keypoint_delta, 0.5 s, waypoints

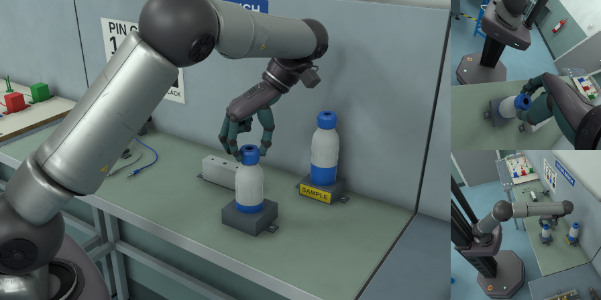R 33 440 854, -1 100 0, -98 -1 -20, 33, tips 15 20 124, 25 67 126, 6 69 125, -10 40 63, -21 39 56. Base. Camera 604, -1 45 89, 100 3 0

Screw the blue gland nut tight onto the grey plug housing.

R499501502484499471521499528t501517496i498489497m500492498r500501495l500501496
